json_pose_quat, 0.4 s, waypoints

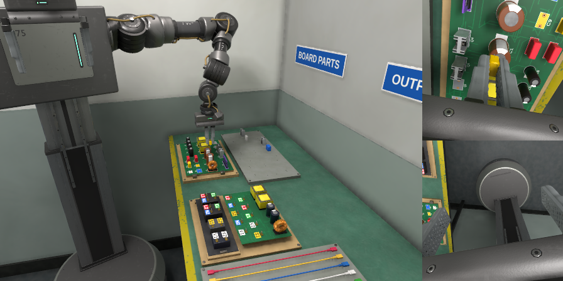R 456 9 487, 0 0 -100, 0 -100 0, 110. L 201 491 96, 0 0 -100, -32 -95 -1, 10. Base. Camera 1093 0 564, -79 44 -42, 50 87 -3
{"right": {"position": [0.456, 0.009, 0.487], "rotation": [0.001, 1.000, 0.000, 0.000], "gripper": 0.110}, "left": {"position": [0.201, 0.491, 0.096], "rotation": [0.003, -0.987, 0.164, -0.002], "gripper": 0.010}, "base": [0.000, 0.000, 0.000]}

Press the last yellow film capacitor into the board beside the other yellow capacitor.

{"right": {"position": [0.457, 0.009, 0.487], "rotation": [0.000, 1.000, 0.000, 0.000]}, "left": {"position": [0.226, 0.421, 0.061], "rotation": [0.005, -0.987, 0.163, -0.001], "gripper": 0.000}, "base": [0.000, 0.000, -0.001]}
